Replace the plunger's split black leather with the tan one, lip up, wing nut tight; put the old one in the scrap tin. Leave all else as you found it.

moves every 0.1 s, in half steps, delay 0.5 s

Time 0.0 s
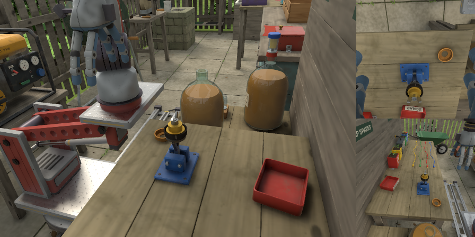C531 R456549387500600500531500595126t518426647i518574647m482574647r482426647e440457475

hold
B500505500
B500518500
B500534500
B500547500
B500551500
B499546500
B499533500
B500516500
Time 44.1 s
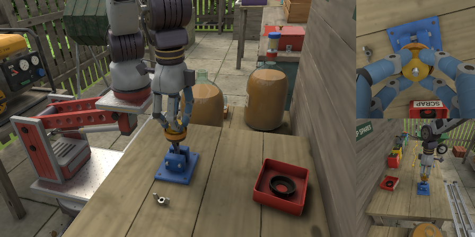C531 R495580372500600500550500587006t519489645i518511645m482511645r482489646e466467447

R500498500t500498500i500502500m500502500r500498500
Rt500493500i500507500m500507500r500492500
Rt499488500i500511500m500511500r500488500
Rt499491500i500509500m500509500r500491500
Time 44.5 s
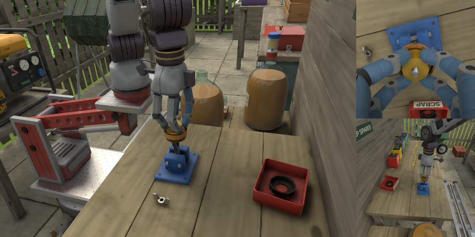C531 R495580372500600500550500587010t519487646i518513646m482513646r482487646e467467447

Rt499496501i500505501r500496501
hold
Rm500500501
hold
hold
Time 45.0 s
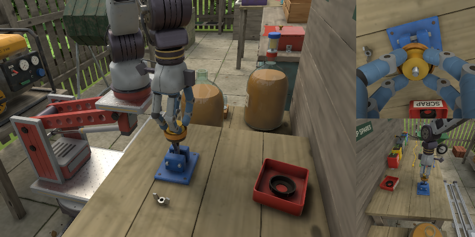C531 R495580372500600500550500587022t519480646i518519646m482519646r482480646e466467447

hold
R500474500
R499448497t500501500i500499500m500499500r500501500
R494444484
R489464466
R480500438i500499500
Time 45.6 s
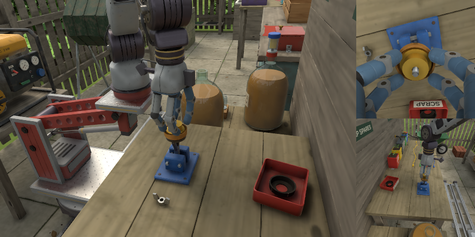C531 R495580372500600500550500587031t518476647i518524647m482524647r482476647e466467447

R473530412
R470560404
R473576412
R478592428
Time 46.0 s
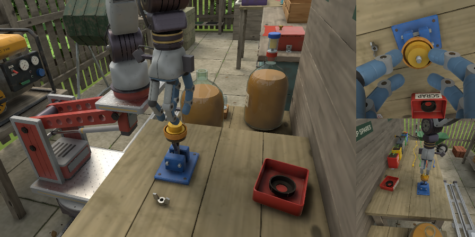C531 R495571370500600500550500587030t518477647i518523647m482523647r482477647e465466450

R483598446
R491586467
R496564485
R500532496
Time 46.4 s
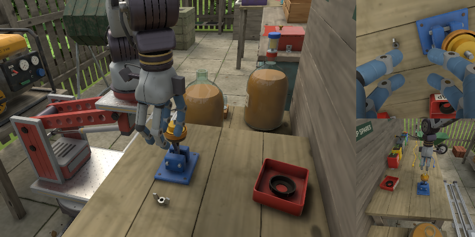C531 R489579353500600500550499587029t518477647i518523647m482523647r482477647e466472437

R500512500
hold
hold
R500516500500494500500t500504500i500497500m500496500r500505500
